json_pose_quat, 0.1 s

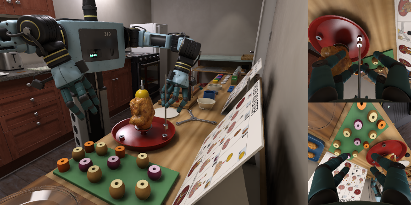R 464 -258 1013, 21 31 -93, -83 56 -1, 52, tips 18 -34 131, 19 34 131, -19 34 131, -19 -34 131. L 514 36 951, -10 -39 -92, 97 -23 0, 61, tips 18 39 131, 19 -38 131, -19 -9 130, -19 9 130. Base. Camera 929 -463 1197, -66 67 -34, 71 70 -2
{"right": {"position": [0.464, -0.258, 1.013], "rotation": [0.170, -0.462, 0.866, 0.088], "gripper": 0.052, "thumb": [0.018, -0.034, 0.131], "index": [0.019, 0.034, 0.131], "middle": [-0.019, 0.034, 0.131], "ring": [-0.019, -0.034, 0.131]}, "left": {"position": [0.514, 0.036, 0.951], "rotation": [0.127, 0.767, 0.607, -0.162], "gripper": 0.061, "thumb": [0.018, 0.039, 0.131], "index": [0.019, -0.038, 0.131], "middle": [-0.019, -0.009, 0.130], "ring": [-0.019, 0.009, 0.130]}, "base": [0.000, 0.000, 0.000]}

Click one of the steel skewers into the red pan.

{"right": {"position": [0.464, -0.257, 1.014], "thumb": [0.018, -0.035, 0.131], "index": [0.019, 0.033, 0.130]}, "left": {"position": [0.512, 0.033, 0.946], "rotation": [0.129, 0.772, 0.600, -0.166], "gripper": 0.060, "thumb": [0.018, 0.038, 0.131], "middle": [-0.019, -0.004, 0.128], "ring": [-0.019, 0.004, 0.128]}}
